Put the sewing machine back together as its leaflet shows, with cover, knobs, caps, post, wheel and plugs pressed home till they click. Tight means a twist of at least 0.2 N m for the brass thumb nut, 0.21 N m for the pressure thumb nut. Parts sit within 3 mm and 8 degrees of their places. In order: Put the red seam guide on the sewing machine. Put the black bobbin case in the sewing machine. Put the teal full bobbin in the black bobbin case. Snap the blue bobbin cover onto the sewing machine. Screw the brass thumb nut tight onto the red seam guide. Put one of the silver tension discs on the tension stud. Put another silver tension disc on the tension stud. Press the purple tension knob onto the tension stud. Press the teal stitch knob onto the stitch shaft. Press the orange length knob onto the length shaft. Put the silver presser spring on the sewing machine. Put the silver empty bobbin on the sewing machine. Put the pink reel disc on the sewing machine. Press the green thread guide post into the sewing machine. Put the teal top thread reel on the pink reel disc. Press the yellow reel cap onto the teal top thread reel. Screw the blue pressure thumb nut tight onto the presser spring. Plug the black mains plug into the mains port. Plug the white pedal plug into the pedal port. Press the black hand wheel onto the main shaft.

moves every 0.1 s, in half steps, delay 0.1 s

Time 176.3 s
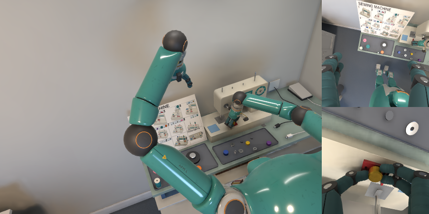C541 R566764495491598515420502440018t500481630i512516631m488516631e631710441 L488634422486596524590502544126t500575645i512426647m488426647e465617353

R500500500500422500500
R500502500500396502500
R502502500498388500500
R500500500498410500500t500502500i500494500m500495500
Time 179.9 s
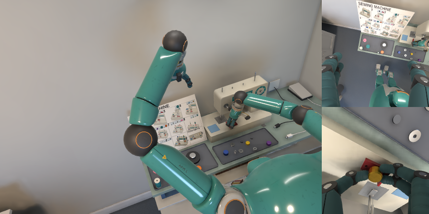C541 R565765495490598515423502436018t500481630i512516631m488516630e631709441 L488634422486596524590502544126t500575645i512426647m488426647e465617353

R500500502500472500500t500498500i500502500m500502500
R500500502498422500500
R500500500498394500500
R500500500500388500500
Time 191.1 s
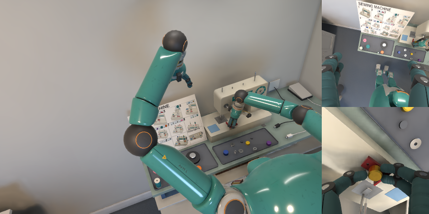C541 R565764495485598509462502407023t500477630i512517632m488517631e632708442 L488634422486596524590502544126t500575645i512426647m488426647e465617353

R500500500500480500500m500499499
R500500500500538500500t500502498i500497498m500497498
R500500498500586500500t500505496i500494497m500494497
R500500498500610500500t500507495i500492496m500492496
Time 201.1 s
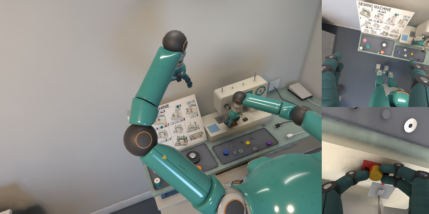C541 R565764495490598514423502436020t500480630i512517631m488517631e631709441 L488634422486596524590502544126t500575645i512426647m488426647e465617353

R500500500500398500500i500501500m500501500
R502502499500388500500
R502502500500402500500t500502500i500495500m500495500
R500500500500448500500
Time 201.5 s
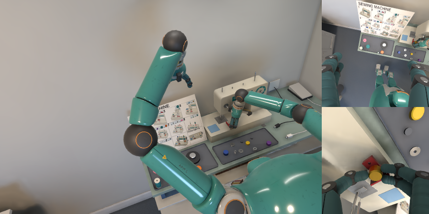C541 R565764495483598504487502401021t500479630i512517631m488518631e631706442 L488634422486596524590502544126t500575645i512426647m488426647e465617353

R498500500500502500500t500501500i500498500m500501500
R500500500500558500500t500504498i500498498m500499499e512504501
R500500500500596500500t500507496i500495496m500496497
R500500500500612500500t500510495i500493496m500493496
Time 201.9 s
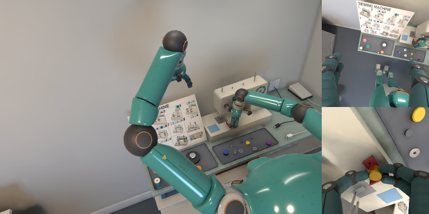C541 R565764495485598509455502411019t500480629i512516631m488516630e632707442 L488634422486596524590502544126t500575645i512426647m488426647e465617353

R498498500502606500500t500507497i500495498m500495498
R498498500502562499500t500502500i500498500m500499500
R500498500500508500500t500498500i500501500m500502500
R500500502500452500500m500502500
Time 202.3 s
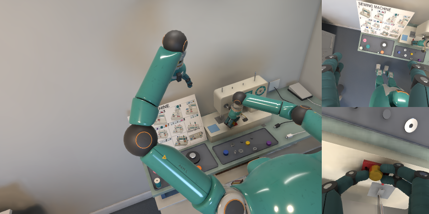C541 R566764495492598516419502441019t500480630i512517631m488516631e631709442 L488634422486596524590502544126t500575645i512426647m488426647e465617353

R500500500500410500500
R500500500498390500500
R500500500498390501500t500502500i500497500m500498500
R500500500500428502500i500495500m500495500
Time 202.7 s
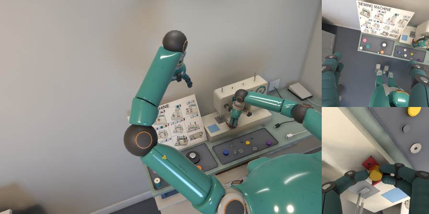C541 R565764495483598505482502402021t500479630i512517631m488518631e631706443 L488634422486596524590502544126t500575645i512426647m488426647e465617353

R500500500500480500500i500498500
R500500500500538498500t500504498i500498498m500499499
R500502500500584498500t500507497i500496497m500498498
R500500500502608500500t500508496i500495497m500497497
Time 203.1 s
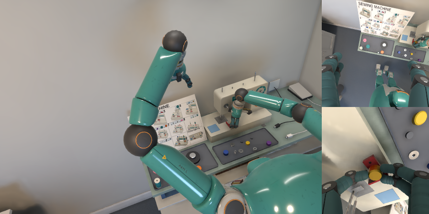C541 R565764495484599506472502404019t500480630i512516631m488516631e631706443 L488634422486596524590502544126t500575645i512426647m488426647e465617353

R500500500502612500500t500507497
R500500500500582500500t500503499i500497499m500498499
R500500500500532500500t500499500i500499500m500500501
R500500500500474500500t500498500i500501500m500501500
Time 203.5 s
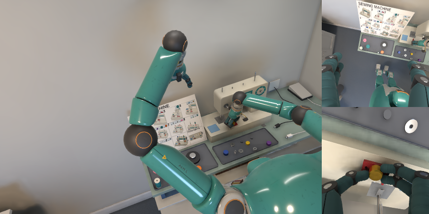C541 R566764495491598515419502442019t500481630i512517631m488517630e631709442 L488634422486596524590502544126t500575645i512426647m488426647e465617353

R500500500500422500500m500501500
R500500500500394500500
R500500500500386500500
R500500500500410500500t500507500i500495500m500495500
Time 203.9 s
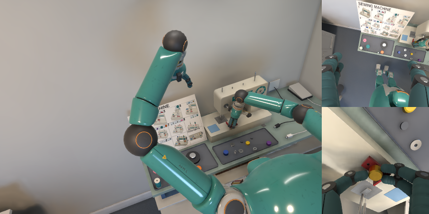C541 R565764495484598508465502407022t500479630i512518631m488518631e632708442 L488634422486596524590502544126t500575645i512426647m488426647e465617353

Rt500502500
R500500500500516500500i500498500m500501500
R500500500500568500500t500504497i500497498m500498498e509502498
R498500500500602500500t500508496i500496497m500495497
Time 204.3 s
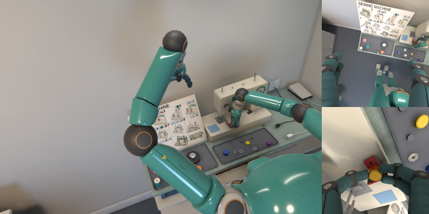C541 R565764495484598507470502405019t500480630i512516631m488517631e632706442 L488634422486596524590502544126t500575645i512426647m488426647e465617353

R498500500500612500500t500509495i500494496m500493496
R498500500502598500500t500505497i500496498m500496498
R498498501502552500500t500501500i500499500m500499500
R500498502500498500500t500498501i500501501m500502501
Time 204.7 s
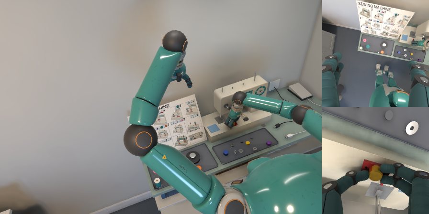C541 R565764495491598515420502441018t500481630i512516631m488516630e631708442 L488634422486596524590502544126t500575645i512426647m488426647e465617353

R500500502500442500500t500498500
R500500500500402500500i500501500m500502500
R502500500498388500500
R500500500498394500500
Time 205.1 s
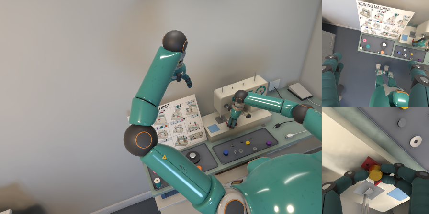C541 R565764495484598507466502406022t500478630i512517631m488518631e632706442 L488634422486596524590502544126t500575645i512426647m488426647e465617353

R498500500500434502500t500501500i500502500
R500502500500476502500
hold
Rt500501500
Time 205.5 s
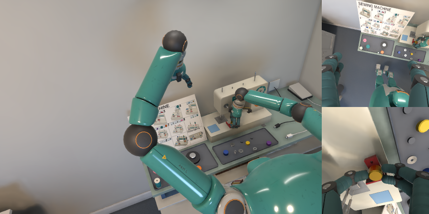C541 R565764495482598502496501400023t500479630i512519631m488519631e631705443 L488634422486596524590502544126t500575645i512426647m488426647e465617353

Rt500505499i500495499m500495499
R500498500500504498500t500506499i500494499
R500496500502516499500t500500499m500495500
R500496500502554500500t500501499i500499499m500499499
R500498500500592500500t500505497i500496498m500497498
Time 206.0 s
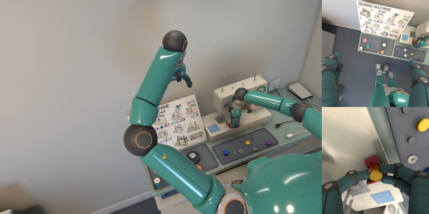C541 R565764495483598505485502401019t500480630i512516632m488516631e632706442 L488634422486596524590502544126t500575645i512426647m488426647e465617353

R500498500500610500500t500509495i500494496m500494496
R498498500502610500500t500508496i500494497
R498498500502572500500t500503499i500497499m500498499
R500498500500520500500t500499500i500501500m500501500
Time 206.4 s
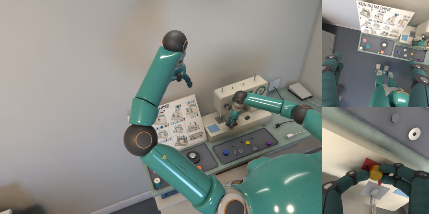C541 R566764495491598515421502438018t500481630i512516631m488516630e631709442 L488634422486596524590502544126t500575645i512426647m488426647e465617353

R500498502498462500500t500498500m500502501
R500498502498416500500t500498500i500501500
R500500500500392500500m500501500
R502502499500386500500t500503499i500499499m500498499
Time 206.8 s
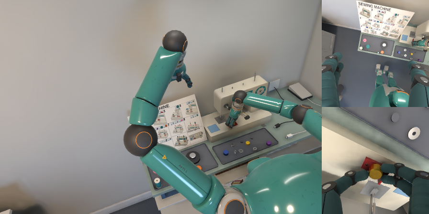C541 R565764495487598512441502420022t500479630i512518631m488518631e632707442 L488634422486596524590502544126t500575645i512426647m488426647e465617353

R500502500500418500500t500507499m500494499
R498500500500470500500t500503500m500499500
R500500498500528500500t500503498i500497498m500498498e506498501
R500500498500578500500t500506496i500494497m500495496
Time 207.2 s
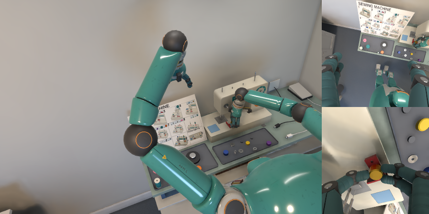C541 R565764495483598504489502401019t500481630i512517631m488517631e631705443 L488634422486596524590502544126t500575645i512426647m488426647e465617353

R500500498500604500500t500508495i500493497m500493496
R498500500500612500500
R498500500502590500500t500504498i500496499m500497499
Rt500501500i500499500m500499500
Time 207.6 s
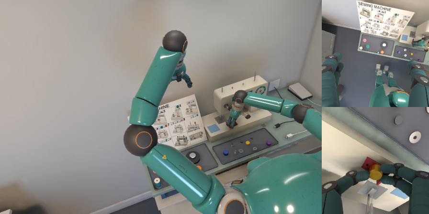C541 R565764495490598514425502434018t500481629i512517630m488516630e631708442 L488634422486596524590502544126t500575645i512426647m488426647e465617353

R500500500500486500500t500499500i500501500m500501500
R500500500498432500500
R500500500498398500500
R500500500500388500500
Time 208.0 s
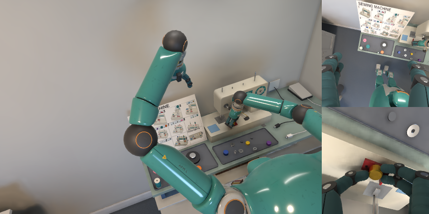C541 R566764495488598513434502425020t500480629i512517630m488517630e632707442 L488634422486596524590502544126t500575645i512426647m488426647e465617353

R500500500500402500500t500501500i500495500
R500500500500448502500
R498500500500502500500i500498500
R500502500500558500500t500504499i500499499m500498500e504520493
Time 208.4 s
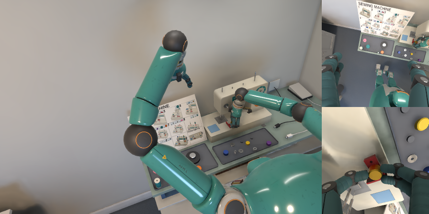C541 R565764494483598503492502400020t500479630i512516631m488517630e631705443 L488634422486596524590502544126t500575645i512426647m488426647e465617353

R498502500500598500500t500508496i500496497m500496498
R500500500502614499500t500510495i500494496m500494497
R498500500502606499500t500507497i500496498m500496498
R498498500500560500500t500501500i500498500m500499500
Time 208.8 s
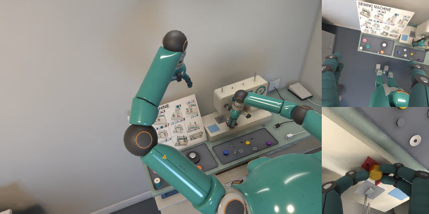C541 R565764495488598513437502423018t500481629i512517630m488516630e631709441 L488634422486596524590502544126t500575645i512426647m488426647e465617353

R498498500500504500500t500498500i500501500m500501500
R500500500500444500500
R500500500500402500500m500501500
R500500502500386502500
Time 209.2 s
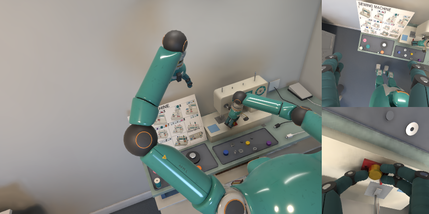C541 R565764495489598514430502428021t500479630i512517631m488517630e631709441 L488634422486596524590502544126t500575645i512426647m488426647e465617353

R500500502498394501500t500502500i500496500m500497501
R500502500500438500500i500495500m500496501
R500500500500490500500i500500501m500495500
R502500500500548500500i500499499m500500499
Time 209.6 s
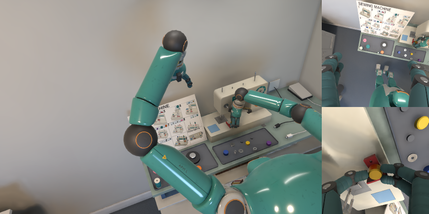C541 R565764494482598503492502400019t500479630i512516631m488515631e631707442 L488634422486596524590502544126t500575645i512426647m488426647e465617353

R502500500500592498500t500505498i500497498m500498499
R500500500502612499500t500508496i500495497m500496497
R498500500502612499500t500506497i500496498m500495498
R500500500500572500500t500501499i500498499m500498499
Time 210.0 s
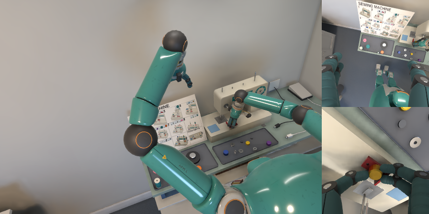C541 R565764495487598512440502420018t500480630i512516631m488516631e631709441 L488634422486596524590502544126t500575645i512426647m488426647e465617353

R500500500500516500500t500498500i500501500m500501500
R500500500500454500500t500498500
R500500500500406502500m500501500
R500500500498388501500i500501500
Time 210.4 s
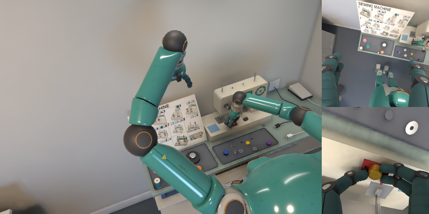C541 R565764495488598513435502424021t500478630i512517631m488517631e632709441 L488634422486596524590502544126t500575645i512426647m488426647e465617353

R502500500498390500500t500505500i500497500m500497500
R500500502500428500500t500502500i500495500m500495500
R498500500502480500500i500495500m500500499
R500502500502538500500t500503498i500498498m500498498
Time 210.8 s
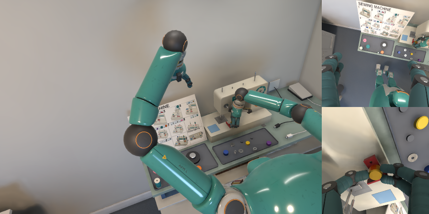C541 R565764495483598503491502400019t500480630i512516631m488516631e630707442 L488634422486596524590502544126t500575645i512426647m488426647e465617353

R500502502500586500500t500507496i500496497m500496497
R498500501500610500500t500510495i500494496m500493497
R498500500502616500500t500507497i500495498m500495498
R498500500502582500500t500503499i500497499m500498499
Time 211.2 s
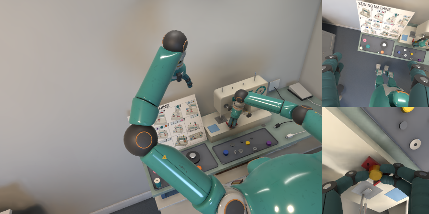C541 R566764495488598513435502424018t500481629i512516631m488516630e631710441 L488634422486596524590502544126t500575645i512426647m488426647e465617353

R498500501500528500500t500499500i500500501m500501500
R500500502500464500500t500498500i500501500
R500500502500414500500m500501500
R500500500500390500500
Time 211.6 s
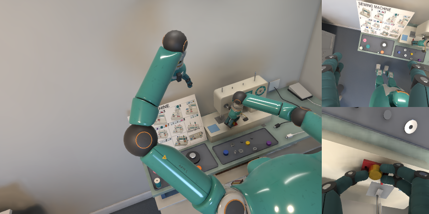C541 R565764495488598514432502427021t500479630i512517631m488517631e631709441 L488634422486596524590502544126t500575645i512426647m488426647e465617353

R500500500498386500500t500503500i500499500m500499500
R500500500500418500500t500502500i500495500m500495500
R500500500500468500500m500499500
R500500500500526500500t500503499i500499499m500499499
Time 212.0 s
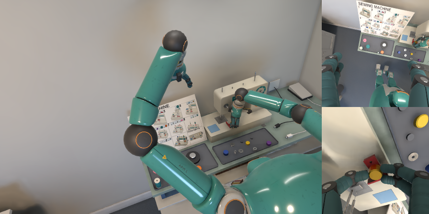C541 R565764495483598504490502400019t500480630i512516631m488516631e630707442 L488634422486596524590502544126t500575645i512426647m488426647e465617353

R500500500500578500500t500507497i500497497m500498498
R498500500502608500500t500510495i500494496m500494497
R498500500502616499500
R498500500502590500500t500504498i500496498m500497498e490504500
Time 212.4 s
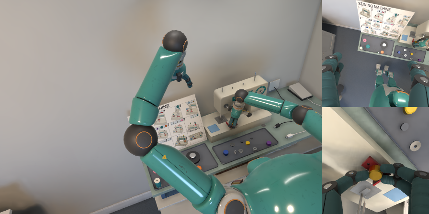C541 R566764495486598511447502415018t500481629i512516631m488516630e632709441 L488634422486596524590502544126t500575645i512426647m488426647e465617353

Rt500499500i500500501m500499500
R497498505500496500500t500498500i500503501m500501500
R500502502500500500500t500498500
R500502500
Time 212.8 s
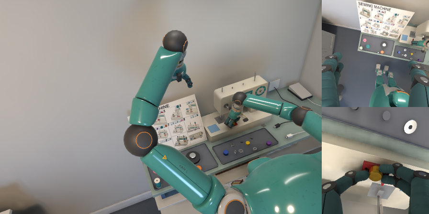C541 R566764494491598515421502439020t500479629i512516630m488518631e631710441 L488634422486596524590502544126t500575645i512426647m488426647e465617353

hold
hold
hold
R500500500500464500500
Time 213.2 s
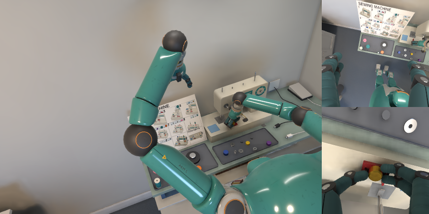C541 R566764494491598516419502442022t500479629i512517631m488518631e631710441 L488634422486596524590502544126t500575645i512426647m488426647e465617353

R500500502498430500500
R501498502498418500500
R500498502500416502500
R500500502500416502500
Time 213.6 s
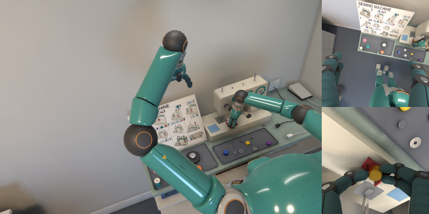C541 R566764494484598508463502407022t500478629i512517631m488518631e632708442 L488634422486596524590502544126t500575645i512426647m488426647e465617353

R500500502500422500500t500506500i500495500m500496500
R498498500500454500500t500507500m500495500
R500498500500490500500t500501500i500499500m500499500
R500500500500506500500t500508495i500493495m500494496
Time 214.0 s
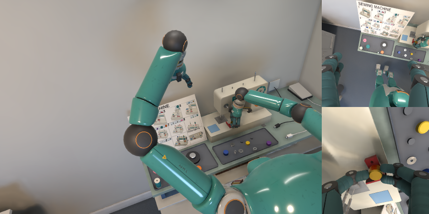C541 R565764495482598502496502400019t500480631i512516632m488517631e631706442 L488634422486596524590502544126t500575645i512426647m488426647e465617353

R500500500500508500500t500516489i500487491m500488492
R498500500500506500500t500516490i500486492m500488493
Rt500516491m500488494
Rt500517490i500485491m500487493
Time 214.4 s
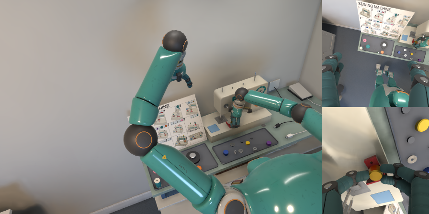C541 R566764495483598503492501400017t500482629i512516631m488516630e631706442 L488634422486596524590502544126t500575645i512426647m488426647e465617353

Rt500519488i500483490m500485492
R498498500500502500500t500521486i500481488m500482490
R498498500502512500500
R498498500502524500500
R498498500500528500500
R498498500500528500500
